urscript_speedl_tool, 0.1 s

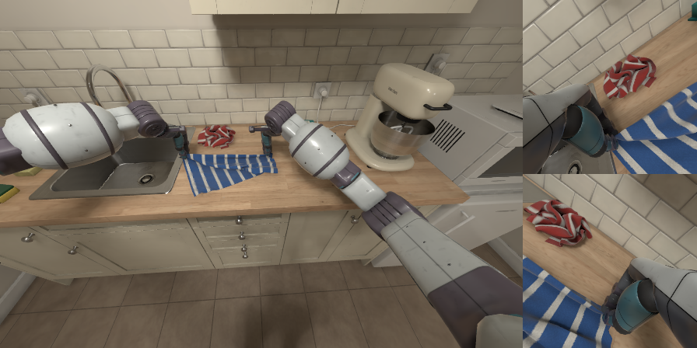R 26 502 658, 0 100 -1, -14 1 99, 0, tips 20 45 152, 30 56 153, 6 60 153. L -338 478 611, -1 100 1, 6 1 -100, 0, tips 21 -43 155, 29 -60 154, 6 -59 154. Base. Head -5 45. Camera 1449, 0 71 71, 100 0 0

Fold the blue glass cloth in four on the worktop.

speedl(in_tool([-0.016, -0.011, -0.061, 0.00, 0.00, 0.00]), a=5) # right
rq_move(254) # right
set_thumb([0.000, 0.000, 0.000]) # right
set_index([0.000, 0.000, 0.000]) # right
set_middle([0.000, 0.000, 0.000]) # right
speedl(in_tool([0.018, 0.000, -0.045, 0.01, 0.00, 0.04]), a=5) # left
rq_move(255) # left
set_thumb([0.000, 0.000, 0.000]) # left
set_index([0.000, 0.000, 0.000]) # left
set_middle([0.000, 0.000, 0.000]) # left
set_base([0.000, 0.000, 0.00])
set_head([0.00, 0.00])
